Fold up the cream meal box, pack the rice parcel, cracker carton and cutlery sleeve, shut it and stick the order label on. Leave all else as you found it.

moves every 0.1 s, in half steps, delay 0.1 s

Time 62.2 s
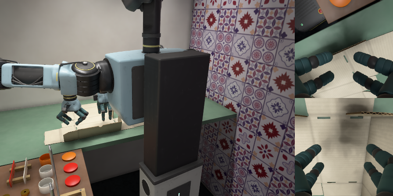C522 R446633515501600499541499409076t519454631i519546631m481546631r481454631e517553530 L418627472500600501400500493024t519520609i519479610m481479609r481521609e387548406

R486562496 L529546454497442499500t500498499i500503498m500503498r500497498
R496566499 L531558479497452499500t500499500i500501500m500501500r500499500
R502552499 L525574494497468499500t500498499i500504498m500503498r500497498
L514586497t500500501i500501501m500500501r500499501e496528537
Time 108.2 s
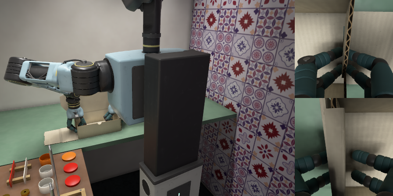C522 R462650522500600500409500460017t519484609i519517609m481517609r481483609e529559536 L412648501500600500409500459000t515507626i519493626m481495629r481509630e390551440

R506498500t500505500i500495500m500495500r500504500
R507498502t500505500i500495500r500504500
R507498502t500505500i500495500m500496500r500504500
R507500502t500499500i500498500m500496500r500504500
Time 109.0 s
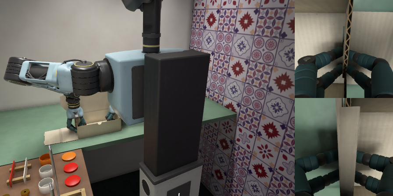C522 R463650523500600500409500460005t519491607i519511609m481511608r481491609e530559537 L412648501500600500409500459000t514507626i519493626m481495629r481509630e390551440

Rt500515486i500477477m500477477r500519478
Rt500513489i500479479m500479479
Rt500512490m500480480r500519480
Rm500480481r500518481
Rt500511491i500481482m500481482r500517483
R502502499t500509494i500484486m500484487r500514487
R499506498t500506497i500488491m500488491r500510492
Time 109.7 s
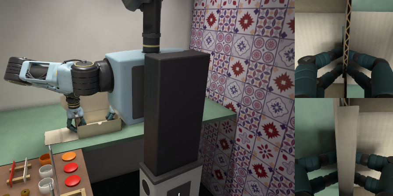C522 R463650523500600500408500460003t519491607i519510608m481510608r481491608e530559537 L412647501500600500409500459000t514507626i519493626m481495629r481509630e390551440

R499510498t500505498i500490493m500490493r500508494
R499516498t500504498i500492495m500492495r500506495
R501522497t500503499i500493496m500494496r500505496
R502526499i500494497m500495497r500505497
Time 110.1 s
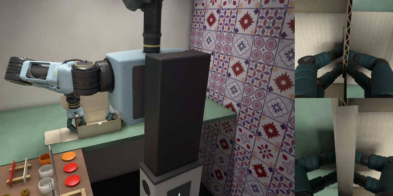C522 R463651523499600500409499459003t519491606i519510607m481510607r481490607e530560537 L412647501500600500409500459000t514507626i519493626m481495629r481509630e390551440

R502528499t500503500r500504498
R502528499i500495498m500496499
Ri500496499
Rt500503500r500503500
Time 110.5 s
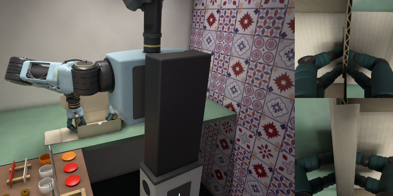C522 R463652523499600500409499460004t519490607i519510606m481510606r481490606e529561536 L412647501500600500409500459000t514507626i519493626m481495629r481509630e390551440

hold
Rm500497500
hold
Rt500502500i500497500
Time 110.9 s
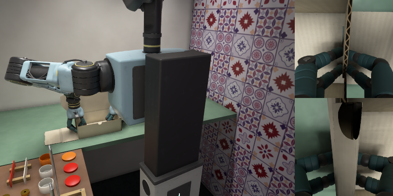C522 R463652523499600500409499459004t519490607i519510606m481510606r481490606e529561536 L412647501500600500409500459000t514507626i519493626m481495629r481509630e390551440

Rr500503500
hold
R502522499m500498500r500502501
Ri500498500
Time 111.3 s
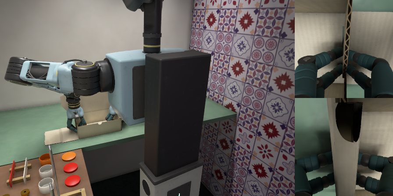C522 R463652523499600500409499460004t519490607i519510606m481510607r481490606e529561536 L412647501500600500409500459000t514507626i519493626m481495629r481509630e390551440

R502522499
R502522499
hold
Ri500498500m500498500
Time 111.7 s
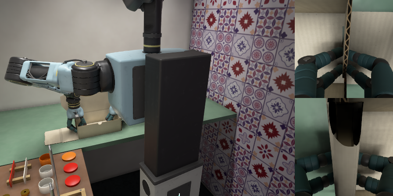C522 R463652523499600500409499459005t519490607i519511607m481511607r481489607e529561536 L412647501500600500409500459000t514507626i519493626m481495629r481509630e390551440

Rt500502501
hold
Lr500483492
Lt500501501i500504499m500506498r500492497
Lt500522508i500481508m500481506r500516505
Lt501542509i500460509m500454506r500542505
Lt503551503i500445504m500443501r500553501
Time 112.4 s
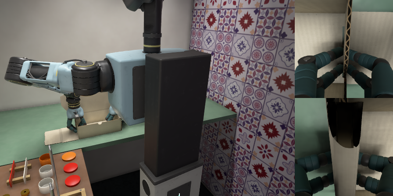C522 R463652523499600500409499459005t519490608i519511607m481511607r481489607e529561536 L413647501500600500409500460032t514527634i519478633m481482634r481519634e390551440

Lt504539498i500456498m500452497r500547497
Lt503520495m500470494r500530494
Lm500486496r500518494
Lt501502499i500495498m500492497r500512495
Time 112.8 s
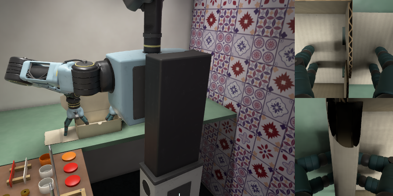C522 R463652523499600500409499459005t519490608i519511607m481511607r481489607e529561536 L412648500500600500409500460111t518565632i519437632m481437632r481563632e390552440

R502518499t500501499i500498500m500498500r500502500 L501496502t501495500i500504499m500503499r500498499
R502504499t500501500i500499500m500499500r500501500 L500484500t500488500i500511500m500512500r500487501
R502490499t500499500i500501500m500501500r500499500 L498468501t500488500i500512500m500513500r500485501
R501480497501500497500t500497500i500503500m500503500r500497500 L497458499t500489500i500511500m500512500r500487501
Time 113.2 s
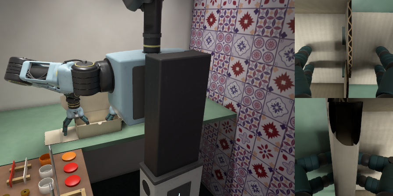C522 R463652523500600500409500459006t519489609i519512608m481511608r481489608e530561536 L412645501500600500409500460095t519555631i519444632m481443631r481558631e390551439

R501474497t500495500i500505500m500505500r500495500 L499452498t500489499i500511500m500511500r500488500
R503476495501500496500t500484502i500515503m500515503r500485503e489482498 L501452497t500489494i500511497m500512497r500488498
R503482497501500496500t500475512i500526517m500528516r500473516e490488497 L501452497t500488487i500511491m500512491r500489492
R502488499503500495500t500472521i500526522m500526522r500470523e492490496 L499454498t500484483i500514485m500515485r500486486
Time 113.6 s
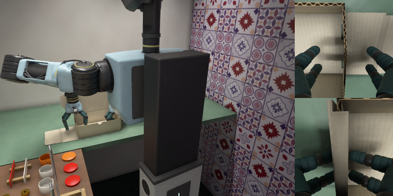C522 R463648523502600500409502460027t519478611i519521610m481521610r481480610e529558537 L412638500500600500409500460071t519542628i519455630m481455630r481545630e389547435

R502490499t500482517i500518517m500517517 L497456499t500487486i500515484m500515484r500484484
R502494499501500497500i500512509m500511509 L494458496t500490490i500512487m500512487r500487486
Rt500497503 L487462494499500498500t500497497i500509491m500509491r500491490
R502496499t500498501 L475474487501500497500t500497498i500503496m500503496r500497496
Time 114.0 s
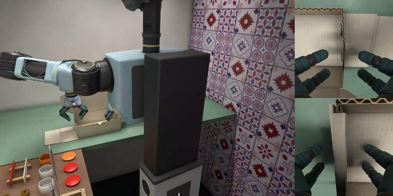C522 R463647523504600501409504460073t519455630i519544630m481544630r481454631e528557536 L410630500500600500409500460038t519526611i519472613m481472613r481528614e388544432

Rm500502501 L464490482503500495500i500502497m500502497r500498497
R502496499 L459498480503500495500t500499500i500500499m500500499r500499500
L457502479502500493500t500496498i500507497m500507497r500493497
R504498499 L457502479502500493500t500499499i500501499m500501499r500499499
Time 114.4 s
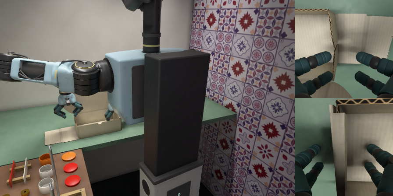C522 R463646523504600501409504460077t519453631i519547631m481547631r481453631e528557536 L403628497504600502409505460032t519524610i519476610m481476609r481524610e387545425

L457502479503500495500t500495497i500507496m500507496r500493496
L457502479503500495500t500501500i500498500m500498500r500502500
L457504479503500495500t500502501m500498501e499502479
L459508478503500495500
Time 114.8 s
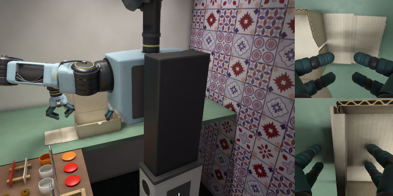C522 R463646523504600501409504460077t519453631i519547631m481547631r481453631e528557536 L396628494508600503409509460027t519522608i519478608m481478608r481522608e387547419

L459510480503500497500
L462516481501500497500
L462520481
R502500499 L464524482
